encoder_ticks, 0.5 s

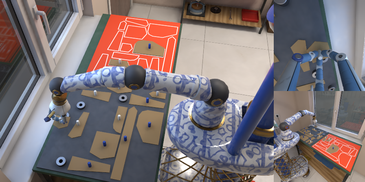R joints -13 68 -9 44 10 59 50, 731 120 87, 16 3 -99, 71 -70 9, 9, tips 0 -12 146, 12 7 145, -10 6 146. Torso joints 520. Base. Camera 220 767 1233, 13 -61 -78, -98 -21 0
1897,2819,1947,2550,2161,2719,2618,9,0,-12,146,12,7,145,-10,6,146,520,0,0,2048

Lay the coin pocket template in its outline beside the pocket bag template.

2087,2667,2056,2841,2130,2612,2154,0,0,2,138,-6,-4,134,8,-5,133,520,0,0,2048
